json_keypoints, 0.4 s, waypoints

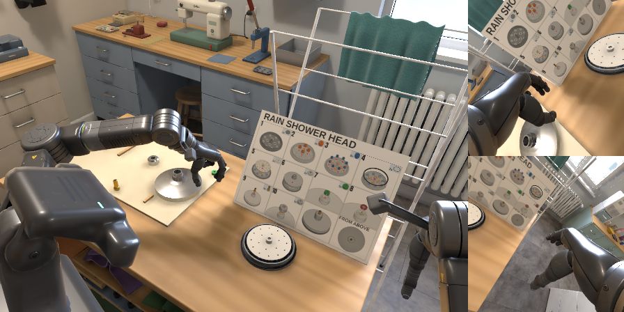R 557 -276 255, 0 0 -100, 97 24 0, 96, tips 15 -12 123, 21 106 124, 4 106 125, -13 107 122, -28 104 102. L 546 273 112, 0 0 -100, -97 24 0, 46, tips 15 -16 124, 23 -77 125, 6 -77 125, -10 -41 66, -21 -39 59. Base. Camera 61 -323 748, 57 58 -58, 73 -68 3
{"right": {"points": [557.0, -276.2, 374.9, 500.4, -289.8, 255.0, 613.1, -262.5, 254.8], "thumb": [14.9, -12.0, 123.1], "index": [21.1, 105.6, 124.2], "middle": [4.0, 106.3, 125.3], "ring": [-12.5, 106.7, 121.6], "little": [-28.1, 104.4, 102.2]}, "left": {"points": [545.7, 273.3, 231.9, 513.5, 280.8, 111.9, 577.7, 264.9, 111.9], "thumb": [15.0, -15.9, 124.2], "index": [23.5, -77.1, 125.4], "middle": [6.1, -77.1, 125.3], "ring": [-10.3, -40.6, 66.0], "little": [-21.5, -39.5, 59.5]}, "base": [0.0, 0.0, 0.000]}

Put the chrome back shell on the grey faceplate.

{"right": {"points": [556.8, -275.3, 375.2, 500.3, -289.1, 255.3, 613.0, -261.7, 255.1]}, "left": {"points": [532.8, 401.7, 218.7, 499.2, 407.8, 98.8, 565.2, 395.4, 98.5], "thumb": [15.0, -15.8, 124.3], "index": [23.5, -78.0, 124.6], "middle": [6.1, -77.9, 124.5], "ring": [-10.3, -39.6, 66.0], "little": [-20.6, -39.5, 59.6]}, "base": [-0.1, -0.1, 0.000]}
